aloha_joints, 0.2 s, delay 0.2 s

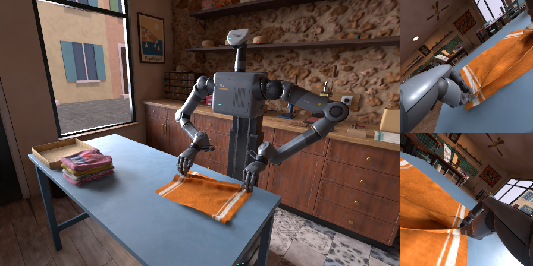R joints 6 41 -67 113 -40 -64 91, 440 -74 38, 35 1 -94, 94 0 35, 0, tips 15 40 124, 24 50 125, 6 51 125, -13 48 121. L joints -2 80 -72 123 -55 -54 124, 352 235 33, 35 -2 -94, -94 1 -35, 0, tips 15 -39 124, 24 -48 124, 6 -49 125, -13 -47 121. Torso joints 728. Base. Camera 1161 581 562, -75 -59 -30, -62 79 2
[-0.028, 1.389, -1.264, 2.153, -0.959, -0.940, 2.171, 0.00, 0.015, -0.039, 0.124, 0.024, -0.048, 0.124, 0.006, -0.049, 0.125, -0.013, -0.047, 0.121, 0.103, 0.719, -1.172, 1.967, -0.689, -1.120, 1.585, 0.00, 0.015, 0.040, 0.124, 0.024, 0.050, 0.125, 0.006, 0.051, 0.125, -0.013, 0.048, 0.121, 0.728, 0.000, 0.000, 0.000]

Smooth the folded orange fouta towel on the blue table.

[-0.028, 1.388, -1.264, 2.150, -0.962, -0.940, 2.173, 0.00, 0.022, -0.075, 0.105, 0.022, -0.028, 0.113, 0.006, -0.037, 0.119, -0.012, -0.047, 0.120, 0.108, 0.727, -1.173, 1.986, -0.674, -1.132, 1.576, 0.00, 0.022, 0.077, 0.105, 0.022, 0.028, 0.114, 0.006, 0.038, 0.119, -0.013, 0.048, 0.121, 0.728, 0.000, 0.000, 0.000]
